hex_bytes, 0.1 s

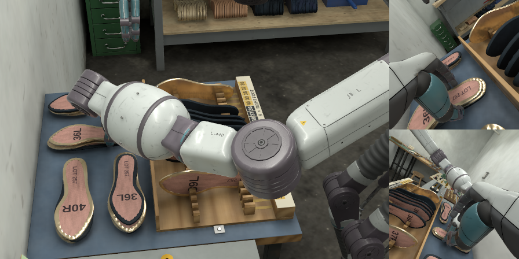R -161 780 1284, 5 91 -42, 11 -42 -90, 36, tips 21 30 153, 30 86 154, 6 86 154. L -217 969 1109, -2 100 4, 9 4 -100, 50, tips 22 -21 153, 30 -91 155, 6 -91 155. Base. Camera 993, 0 66 75, 100 -1 0

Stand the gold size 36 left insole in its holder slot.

800800800800800800B25800800800800800800800800800800800800800800800B708007947E780084A7F48008197F5800800800
